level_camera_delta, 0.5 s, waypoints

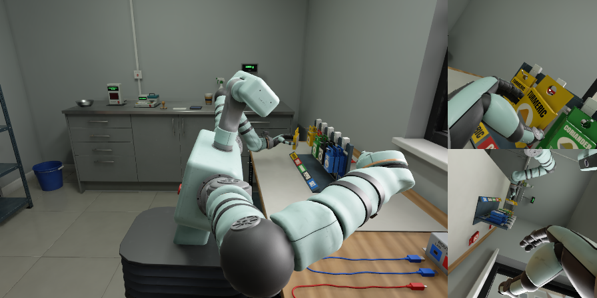R 385 258 579, 82 42 39, -33 -21 92, 65, tips 13 0 104, 18 78 105, 3 78 105. L 361 403 1284, 88 4 -47, -47 15 -87, 51, tips 13 -6 104, 18 -69 105, 3 -70 105. Base. Camera 538, 0 33 94, 100 0 0

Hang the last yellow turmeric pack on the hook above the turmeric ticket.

R500500500500500500501t500499500i500500500m500500500 L524502573485452500485t500488499i499507499m500505499 B500500500
